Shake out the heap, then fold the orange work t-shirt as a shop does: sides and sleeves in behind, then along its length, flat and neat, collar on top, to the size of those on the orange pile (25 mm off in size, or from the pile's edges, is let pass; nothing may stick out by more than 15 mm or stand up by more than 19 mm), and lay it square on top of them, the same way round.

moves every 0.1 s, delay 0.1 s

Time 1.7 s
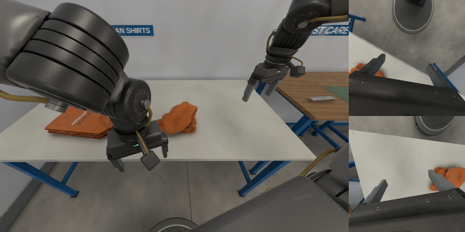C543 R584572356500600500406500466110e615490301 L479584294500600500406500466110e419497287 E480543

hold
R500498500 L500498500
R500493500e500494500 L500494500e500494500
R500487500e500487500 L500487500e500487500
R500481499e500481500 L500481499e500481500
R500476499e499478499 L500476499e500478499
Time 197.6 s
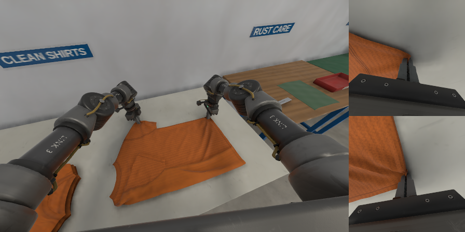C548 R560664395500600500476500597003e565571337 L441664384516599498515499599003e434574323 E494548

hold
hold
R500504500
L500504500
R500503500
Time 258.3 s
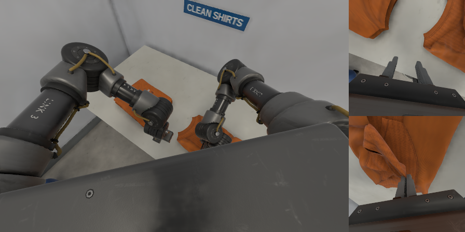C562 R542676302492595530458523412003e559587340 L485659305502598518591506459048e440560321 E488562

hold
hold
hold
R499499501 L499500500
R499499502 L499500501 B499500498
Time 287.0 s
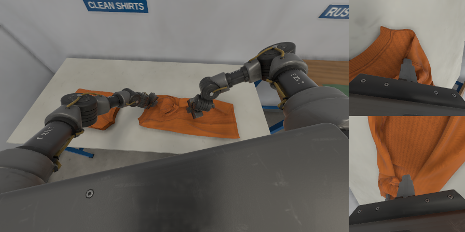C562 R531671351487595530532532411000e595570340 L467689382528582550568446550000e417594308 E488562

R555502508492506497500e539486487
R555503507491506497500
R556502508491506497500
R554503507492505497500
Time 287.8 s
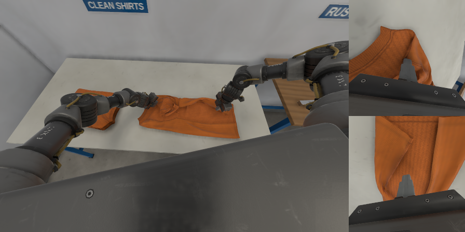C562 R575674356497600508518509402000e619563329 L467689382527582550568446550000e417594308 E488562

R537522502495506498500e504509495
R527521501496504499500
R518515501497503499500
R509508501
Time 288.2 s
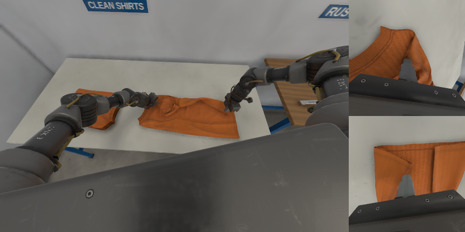C562 R589682357499600501511501401000e620567327 L467689382527582550568446550000e417594308 E488562

hold
R500500500
hold
R500500500
R500502500
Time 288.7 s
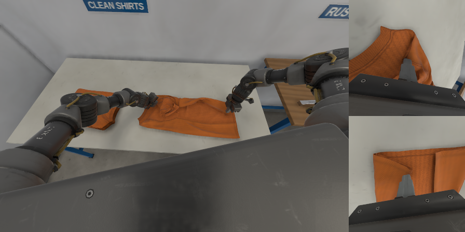C562 R591683357500600500510500401000e620567327 L467689382528582550568446550000e417594308 E488562

R500505500
R500506501
R500506501
R500506501
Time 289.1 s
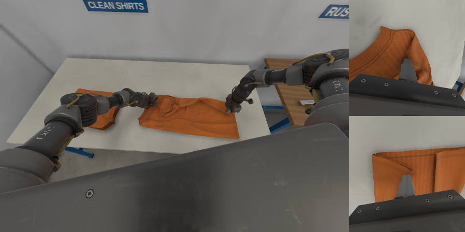C562 R591685357500600500510500401000e619569328 L467689382528582550568446550000e417594308 E488562

R500506500
R501506501
R501506501
R501506501
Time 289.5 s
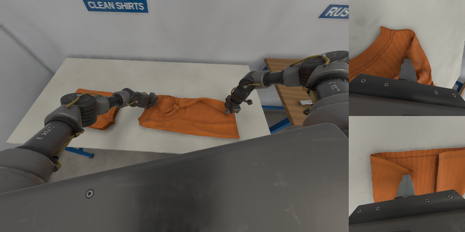C562 R591687357500600500510500401000e618571328 L467689382528582550568446550000e417594308 E488562

R500506500
R500506501
R500506501
R500506501
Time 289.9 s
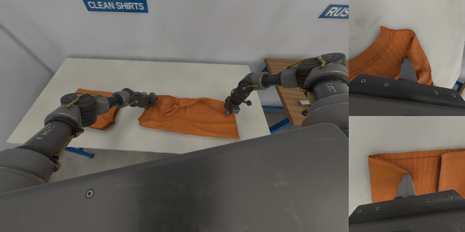C562 R591690358500600500510500401000e617572328 L467689382528582550568446550000e417594308 E488562

R501506500
R500500500 L500500500
hold
hold
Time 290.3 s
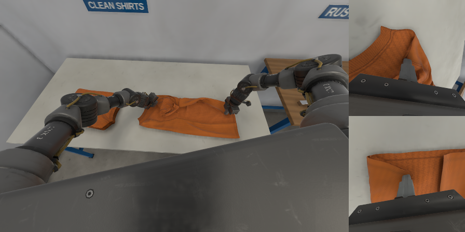C562 R592690358500600500510500401000e617573328 L467689382528582550568446550000e417594308 E488562

hold
hold
hold
hold
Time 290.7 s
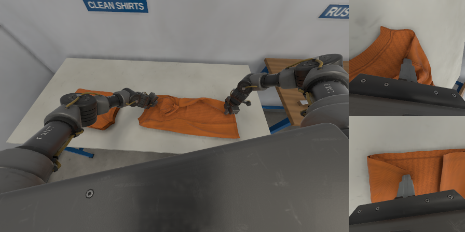C562 R591691358500600500510500401000e617573328 L467689382527582550568446550000e417594308 E488562

R503501499
R507501497
R513501495
R518501494
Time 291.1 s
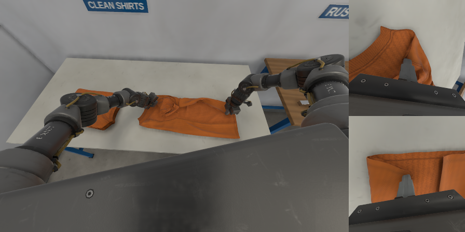C562 R594691357500600500510500401000e619573327 L467689382528582550568446551000e417594308 E488562

R522501493500500499500
R523501494
R519501495
R515501497
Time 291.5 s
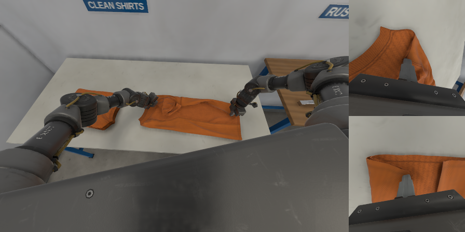C562 R602691354501600500510500401000e623572323 L467689382528582550568446550000e417594308 E488562

R509501498
R505501499500500500500
hold
hold
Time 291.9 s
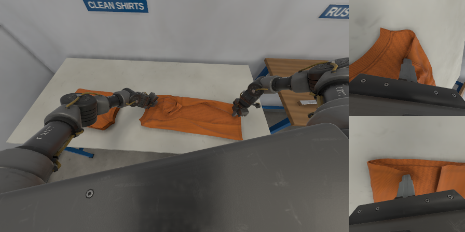C562 R604691354500600500510500401000e625571322 L467689382528582550568446550000e417594308 E488562

hold
L500501500
L500502500
L500502500500500499500
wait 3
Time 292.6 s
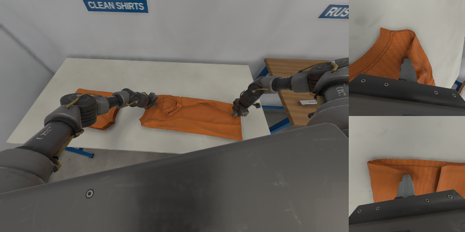C562 R605691354500600500510500401000e625571322 L467689382528582550567445550000e417595308 E488562

R502501500
R504501499
R507501498
R510501496
R512501495
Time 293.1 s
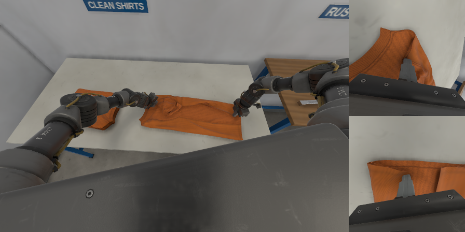C562 R606691353500600500511500401000e626571321 L467689382528582550567445550000e417595308 E488562

R513501495
R512501495
R509501496499500500500
R506501498
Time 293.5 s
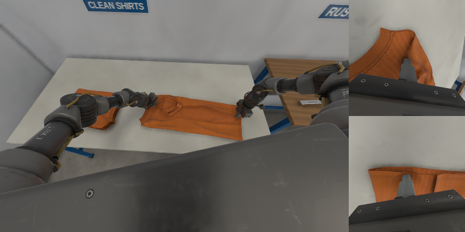C562 R610691351500600500511500401000e628571319 L467689382528582550567445550000e417595308 E488562

hold
hold
R501501499
hold
R500497499
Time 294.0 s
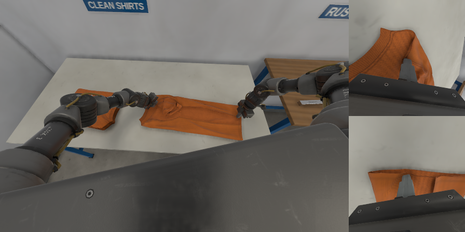C562 R611691351500600500511500401000e628571319 L467689382528582550567445550000e417595308 E488562

R499491500e507497493
R496483500
R492479500501499500500
R485478501501498501510
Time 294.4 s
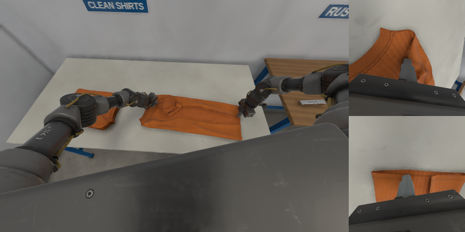C562 R610685351500600500511500401000e631568316 L467689382528582550567446550000e416595308 E488562

R477480500502496501507
R468482500502495501508
R461484500502494501500
R455486500502494501500
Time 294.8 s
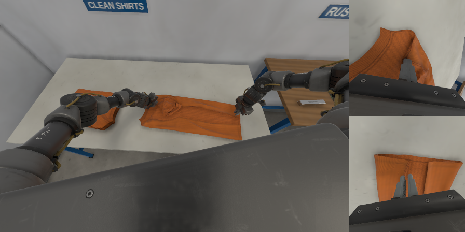C562 R598677351499600503517503402006e631565318 L467689382528582550567446550000e416595308 E488562

R451488499502494501504
R446490500502494501506e478500521
R444491500502494502500e473500524
R444493500502494501503
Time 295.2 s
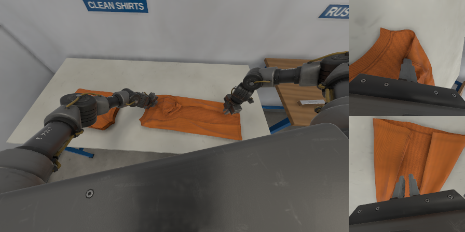C562 R577673350497600506526507404012e623565326 L467689382528582550567446550000e416595308 E488562

R444495500502494501500
R445497500502494501500
R449499500502494501500
R451500500502494502504e463504519
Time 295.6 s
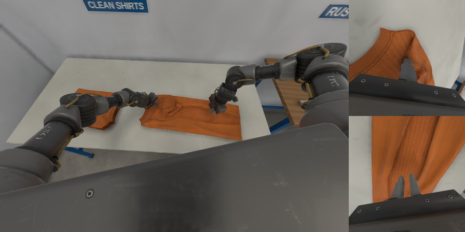C562 R555671350495599509534510406015e609568335 L467689382528582550567446550000e416594308 E488562

R452500500502494501500e464505517
R453500500502494501500e461506515
R453502500502494501500e460508513
R452502501503494501503e459507512
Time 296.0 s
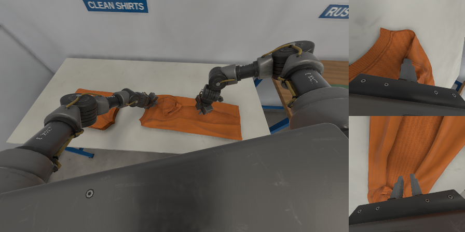C562 R535672350492599511541513410019e593570341 L467689382528582550567446550000e417595308 E488562

R452503500503494501500e458507510
R451503500503494501500
R451503501503494501500
R450504502503494501503
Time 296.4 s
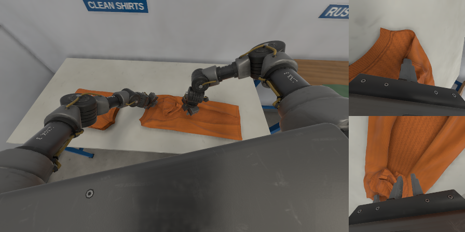C562 R515673350490598515549518414022e575573345 L467689382528582550567446550000e417595308 E488562

R450504502503494501500
R452506503502495501500
R456509504
R464510504501499500500e462508495
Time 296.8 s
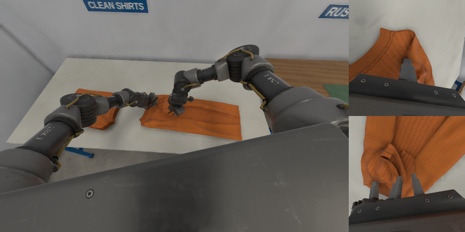C562 R496675352488598516554520418025e558577344 L467689382528582550567446550000e417595308 E488562

R472510503e470505495
R483507502
R493504501
hold
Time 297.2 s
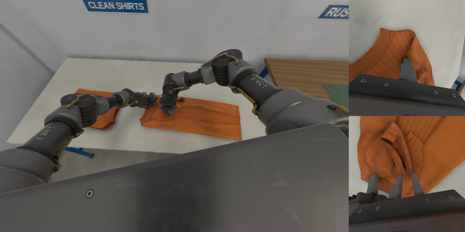C562 R488679352488598517554521419025e549579342 L468690382529582550567445550000e417595308 E488562

hold
hold
R501502502499499500500
R503505504499497499500
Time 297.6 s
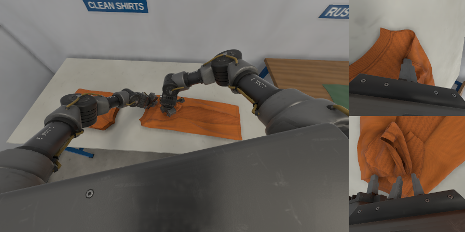C562 R488679353488598517555521419025e549579343 L467689382528582550567446550000e417595308 E488562

R505509506498495498500
R504512507498495498500
R502515506499496499500
R501516504
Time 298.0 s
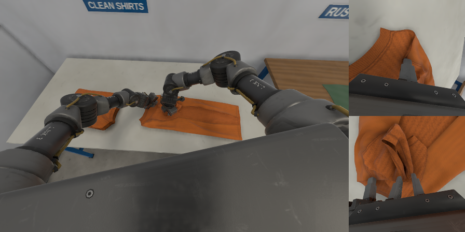C562 R489683355489598514560518422025e548581342 L467690382528582550567446550000e417595308 E488562

R500514502
R499511502
hold
hold
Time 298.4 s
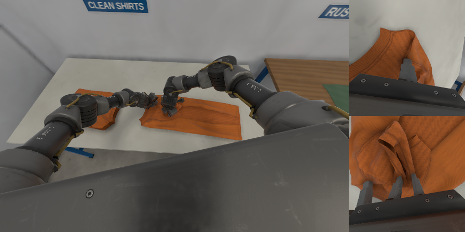C562 R489688356489598514561517422025e547584340 L467690382528582550567446550000e417595308 E488562

R499500500
hold
R500500500500500500490
R500500500500500500490
R500500501500500500490
hold
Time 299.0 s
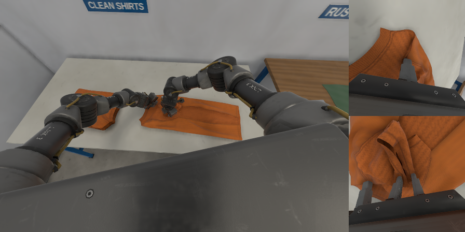C562 R489688356489598514561518422015e547584340 L467690382528582550567446550000e417595308 E488562

hold
R500500500500500500494
hold
hold
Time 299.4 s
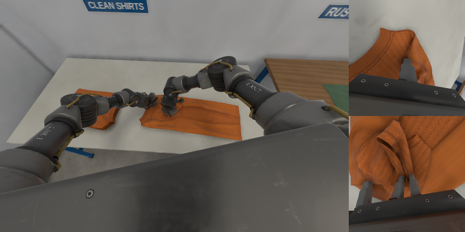C562 R489688356489598514561518423008e547584340 L467690382528582550567446550000e417595308 E488562

hold
R500501500500500500495
hold
hold
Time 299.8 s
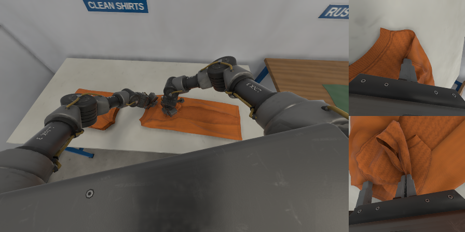C562 R489688356489598514561518423003e547584340 L467690382528582550567446550000e417595308 E488562

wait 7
R500498500501501501500
R500495498504501503500
R500492497507501505500
R500490495509502507500
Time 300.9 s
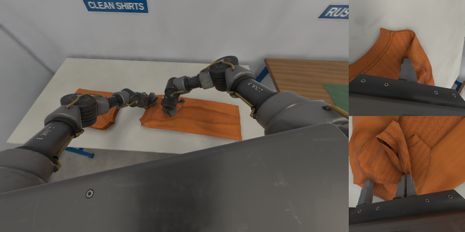C562 R489686355486597519559524423003e550584341 L467690382528582550567445550000e417595308 E488562

R500491493511503509500
R500494491513503510500
R501497491515503511500e522509498
R500497490516502511500
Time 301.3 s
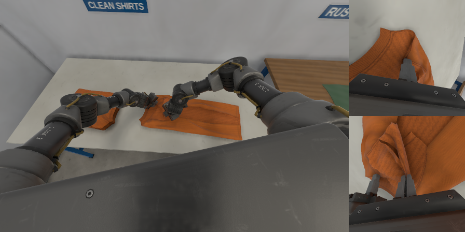C562 R489683352474589537551545427003e559586341 L467689382528582550567446550000e417595308 E488562

R500498488517502512500
R500498487517503511500
R501499487515503510500e502512494
R500499489513502509500e492510495
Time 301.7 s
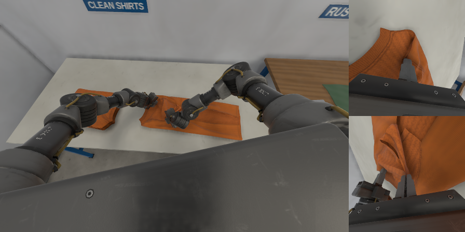C562 R489682347464574556540567438002e563591339 L467689382528582550567446550000e416595308 E488562

R500499492510501507500e484506497
R500499494508501505500e480502498
Re486501499
hold
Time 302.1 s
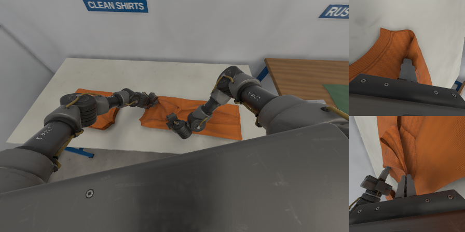C562 R490682344460565565534576445002e558593338 L467689382528582550567445550000e417595308 E488562

hold
hold
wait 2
Re502502499 L500501500500500501500
R499500500501500501500e503505497 L498501500
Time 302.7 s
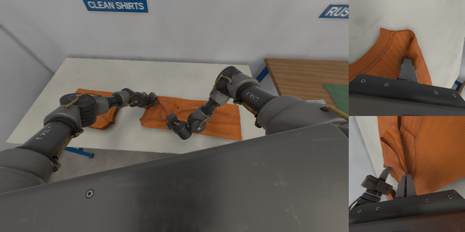C562 R489682344460565565534576445002e558593338 L467689382528582550567446550000e416594308 E488562

R498501500503501503500e499511493 L491500496499500501500
R496502500505501504500e494517490 L484499492
R496502500506501503500e494520488 L484493492
R497502499505502503500e497520487 L490487494
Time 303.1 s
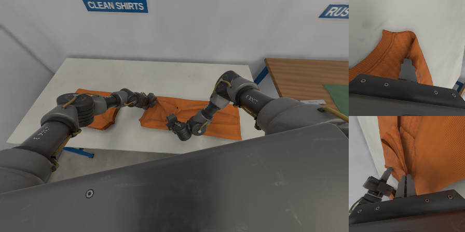C562 R488682344458561568531580448002e557599334 L463689380527582550568447551000e410593307 E488562

R499501500504502502500e498515489 L496482498
R501500500503501502500 L499484499
Re498505496 L501490500
hold
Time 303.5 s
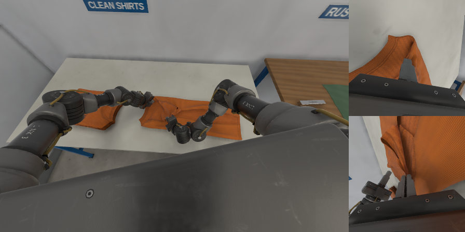C562 R488683344458556571528583451002e557603331 L461683379527582550568447551000e406589307 E488562

hold
hold
R500500500
hold
